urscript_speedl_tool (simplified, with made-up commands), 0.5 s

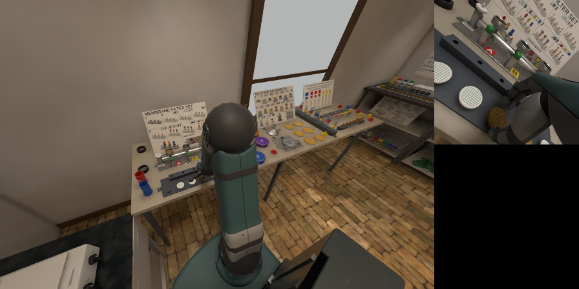R -84 673 504, -1 100 2, -32 -2 95, 44, tips 15 19 124, 24 78 125, 6 78 125. Base. Head -38 41. Camera 709, 0 65 76, 100 0 0

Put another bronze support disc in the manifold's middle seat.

speedl(in_tool([0.001, 0.000, 0.020, 0.00, 0.00, 0.00]), a=5)
rq_move(136)
set_thumb([-0.001, -0.003, 0.001])
set_index([0.001, -0.003, 0.000])
set_middle([0.000, -0.004, 0.001])
set_base([0.000, 0.000, 0.000])
set_head([0.00, 0.00])
